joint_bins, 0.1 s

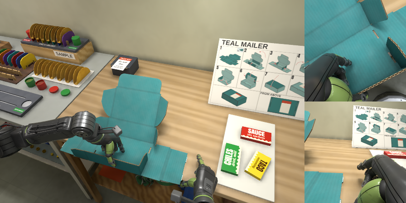R joints -10 45 -8 112 24 -20 56, 484 -273 856, 50 50 -71, 87 -29 40, 72, tips 15 -13 123, 15 105 124, 6 44 74, -10 40 66, -21 39 59. L joints 57 22 -67 104 51 -93 78, 422 2 876, -39 -20 -90, -91 -4 40, 37, tips 23 -27 124, 15 -113 120, 6 -44 75, -10 -40 67, -21 -39 60. Torso joints 424. Base. Camera 96 -328 1580, 65 31 -69, 36 -93 -7

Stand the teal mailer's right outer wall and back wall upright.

136 134 127 135 138 108 134 192 128 128 128 128 128 128 128 128 128 128 128 128 128 128 128 128 128 128 128 128 128 128 59 128 128 128 128 128 128 128 128 128 128 128 128 128 128 128 128 128 128 128
